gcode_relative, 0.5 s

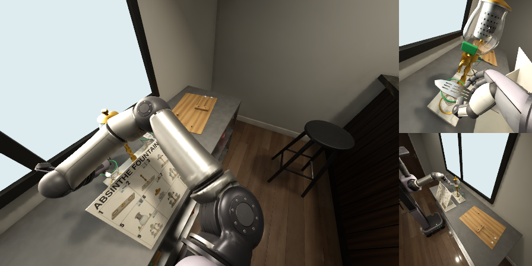R 568 -114 200, 50 6 -87, 1 -100 -6, 16, tips 14 18 91, 15 57 92, 5 37 57, -8 35 51. Base. Head -61 46. Camera 91 -72 682, 33 -61 -72, -88 -48 0

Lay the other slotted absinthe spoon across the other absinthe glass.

G91 G1 X1.7 Y-13.9 Z-11.2 A0.0 B-0.7 C-1.9 S13.0
M100 (index) -0.4 -0.8 -0.9
